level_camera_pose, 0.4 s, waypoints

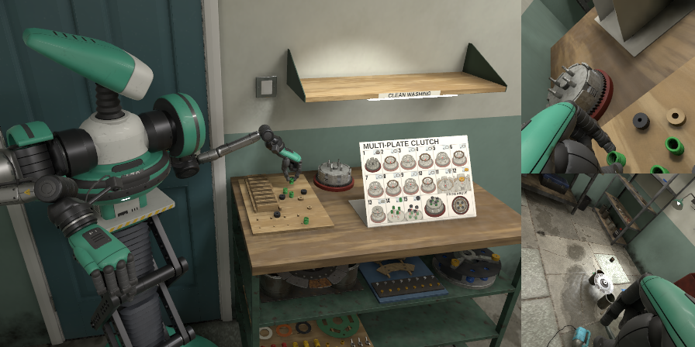R -252 523 566, 10 99 -9, 80 -13 -59, 5, tips 15 32 125, 16 61 126, 7 43 74, -10 40 66, -21 39 59. L 125 741 1455, 0 100 0, -99 0 -15, 4, tips 15 -32 124, 16 -59 126, 6 -44 65, -10 -41 57, -22 -41 52. Base. Camera 801, 0 44 90, 100 0 0
R437631392510599491580487441005t500500500i500500500m500500500r500500500l500500500 L531685614500600500401500485004t500500500i500500500m500500500r500500500l500500500 B500500500

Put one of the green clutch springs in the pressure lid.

Ri501500500 L544671622518598501404518476000t501487497i502513496m500499497r499497498l500500499
